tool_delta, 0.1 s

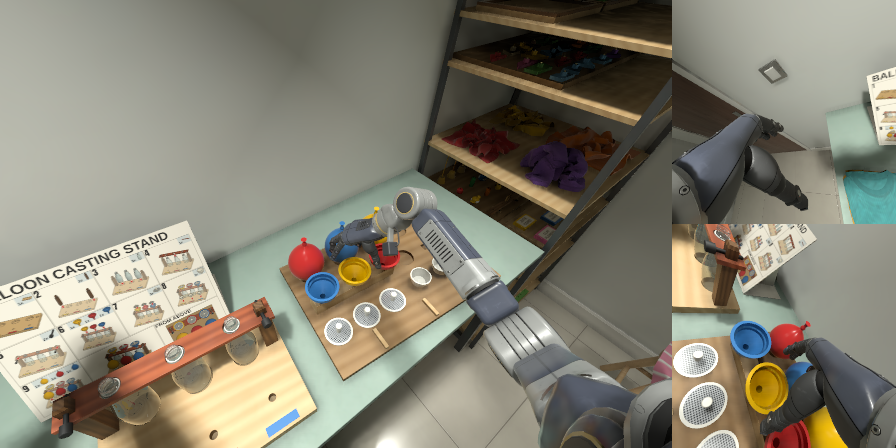R 51 600 477, 1 100 1, -95 1 31, 96, tips 15 -13 123, 24 106 124, 7 106 126, -10 41 66, -21 39 59. L -693 303 -45, 1 100 0, 87 0 -49, 96, tips 15 12 123, 21 -106 124, 4 -106 125, -13 -107 122, -28 -104 102. Base. Camera 1548, 0 70 71, 100 0 0

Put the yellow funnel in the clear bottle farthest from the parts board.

R500500508500500501500t500500500i500500499m500500500r500500500l500500500 L500500500 B500500500
